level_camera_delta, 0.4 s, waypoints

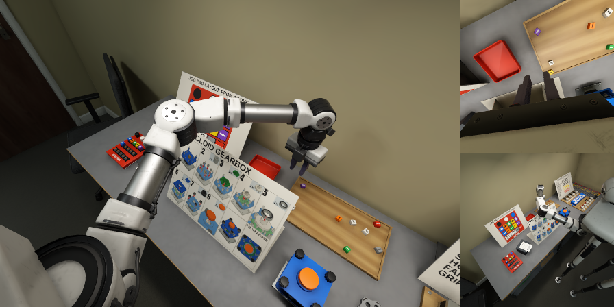R 239 548 434, 1 100 -1, 68 -1 -73, 25. Base. Camera 727, 2 74 67, 100 -2 0

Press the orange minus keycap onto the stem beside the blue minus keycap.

R627536427501513500500 B500500500
